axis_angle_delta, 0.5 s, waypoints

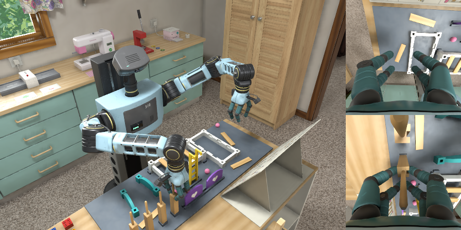R 566 -168 120, 0 0 -100, -100 1 0, 16, tips 19 -16 130, 19 16 130, -19 7 130, -19 -4 131. L 485 297 201, 0 0 -100, 3 -100 0, 39, tips 19 28 131, 19 -27 131, -19 -27 131, -19 27 131. Base. Camera 1069 -591 923, -63 53 -57, 66 75 -4

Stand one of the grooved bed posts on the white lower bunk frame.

right position: 0.0 0.0 1.1; gripper: 0.0; thumb: 0.0 1.9 -0.9; index: 0.0 -3.1 -1.6; middle: 0.0 -2.9 -1.9; ring: 0.0 2.9 -2.0
left thumb: 0.0 0.0 -0.1; index: 0.0 -0.1 0.0; middle: 0.0 -0.1 0.0; ring: 0.0 0.0 0.0
base: 0.0 0.0 0.0
